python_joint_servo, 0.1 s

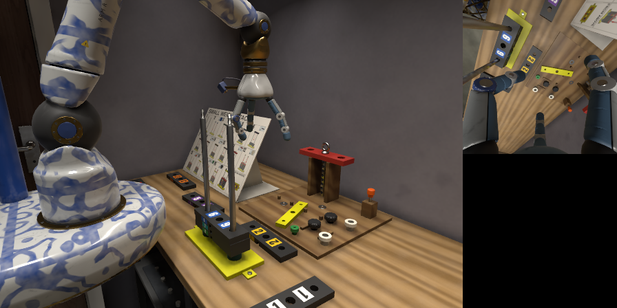R joints 8 15 6 106 -2 60 -3, 473 -19 268, -2 0 -100, 100 3 -2, 120, tips 0 -35 146, 73 42 146, -73 42 146. Torso joints 579. Base. Camera 21 -615 431, 52 81 -28, 84 -54 -3
arm.servo_j([0.133, 0.263, 0.103, 1.850, -0.032, 1.052, -0.046])
arm.gripper.move(0.120)
arm.move_thumb(0.000, -0.035, 0.146)
arm.move_index(0.073, 0.042, 0.146)
arm.move_middle(-0.073, 0.042, 0.146)
torso.move(0.579)
base.move(0.000, 0.000, 0.000)

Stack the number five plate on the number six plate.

arm.servo_j([0.051, 0.320, 0.131, 1.915, -0.052, 0.914, 0.059])
arm.move_thumb(0.000, -0.036, 0.146)
arm.move_middle(-0.073, 0.043, 0.146)
